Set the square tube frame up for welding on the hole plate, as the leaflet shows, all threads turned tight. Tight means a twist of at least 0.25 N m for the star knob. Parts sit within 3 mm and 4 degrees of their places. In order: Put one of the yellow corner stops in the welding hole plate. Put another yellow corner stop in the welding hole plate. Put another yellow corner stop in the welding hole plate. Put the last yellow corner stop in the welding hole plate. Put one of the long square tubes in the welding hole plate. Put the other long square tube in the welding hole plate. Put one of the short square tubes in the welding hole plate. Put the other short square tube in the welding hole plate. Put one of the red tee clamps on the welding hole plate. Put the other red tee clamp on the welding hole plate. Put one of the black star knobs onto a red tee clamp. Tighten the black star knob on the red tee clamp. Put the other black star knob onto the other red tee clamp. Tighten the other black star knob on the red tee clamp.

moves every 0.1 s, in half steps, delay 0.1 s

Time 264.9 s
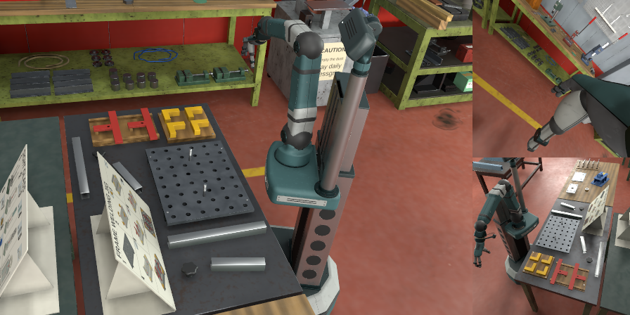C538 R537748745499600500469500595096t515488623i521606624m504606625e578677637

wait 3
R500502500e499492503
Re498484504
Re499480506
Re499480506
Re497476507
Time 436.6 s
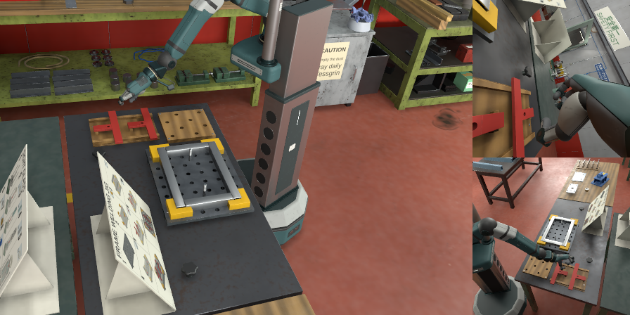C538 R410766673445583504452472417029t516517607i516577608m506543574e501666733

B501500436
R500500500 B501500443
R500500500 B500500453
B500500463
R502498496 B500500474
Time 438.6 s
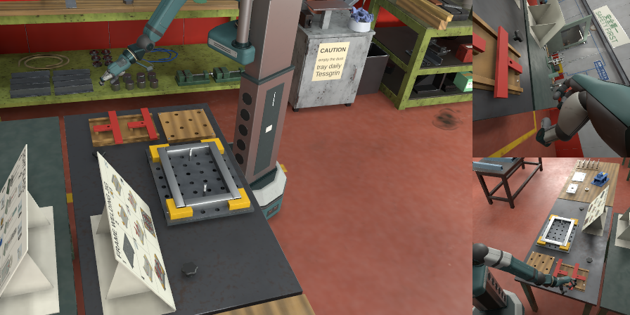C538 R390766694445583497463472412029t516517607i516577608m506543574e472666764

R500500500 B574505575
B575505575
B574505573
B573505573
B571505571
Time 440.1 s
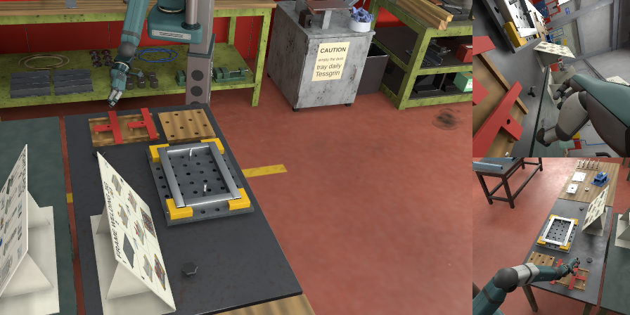C538 R403766657459583463526472408029t516517607i516577608m506543574e425666764

R498498501 B510501507
hold
hold
R503500501
hold
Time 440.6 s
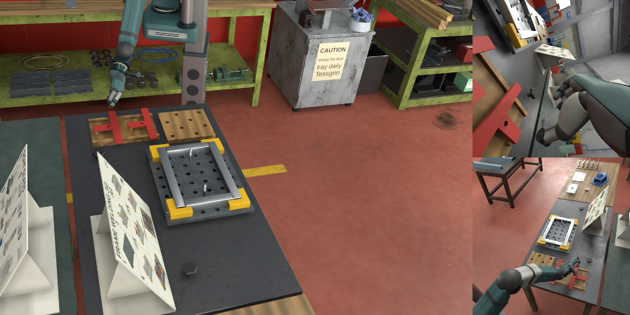C538 R402766657459583462528472408029t516517607i516577608m506543574e423666764

hold
hold
hold
hold
hold
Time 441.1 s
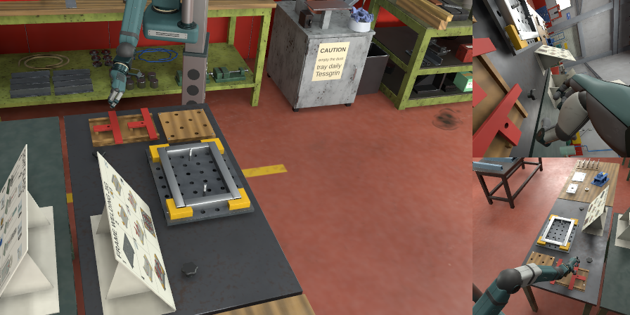C538 R402766656460583462528472408029t516517607i516577608m506543574e423666763

R496518501507500500500 B500500500
R489538502515502497500
R482564502525502495500
R478582503534504493500
R478586503534502493500
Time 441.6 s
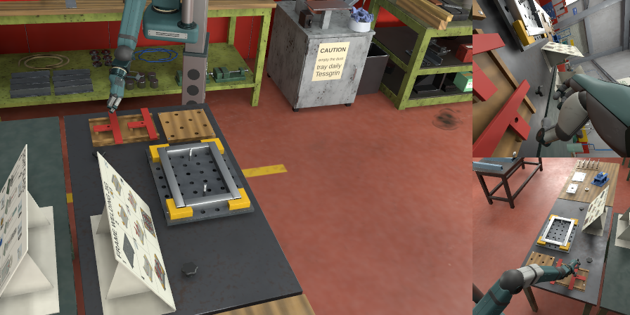C538 R400777657461589475526484405029t516517607i516577608m506543574e421674760

R482578502528502495500
R489562502515502497500
R496546501506500498500
R501532502
R506520501
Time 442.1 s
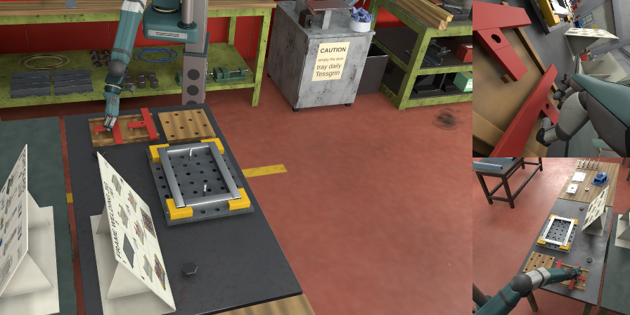C538 R397794658464593491525500403029t516517607i516577608m506543574e419687755

R506510501
hold
hold
Rt501506500i501495500
hold
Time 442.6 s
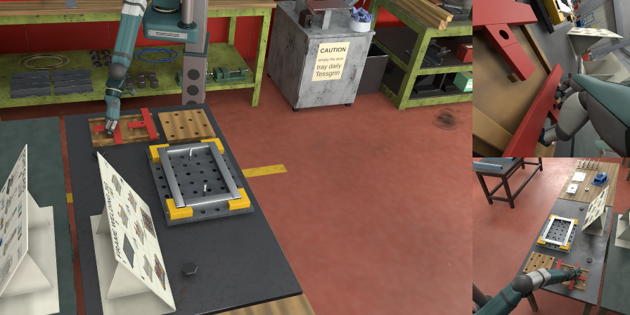C538 R397796658464593491525500403027t516518607i516577608m506543574e419687755

Ri501495500
Ri500495500
Ri500495500
Ri500495500
Rt500496499i501495500
